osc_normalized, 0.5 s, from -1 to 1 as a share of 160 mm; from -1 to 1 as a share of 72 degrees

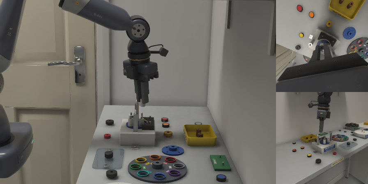R 534 72 979, 8 7 -99, 66 -75 0, 15. Camera 499 -1178 1340, 2 96 -26, 100 -1 1

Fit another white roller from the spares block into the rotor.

[-0.019, 0.022, -0.079, 0.005, -0.001, 0.018, 0.82]
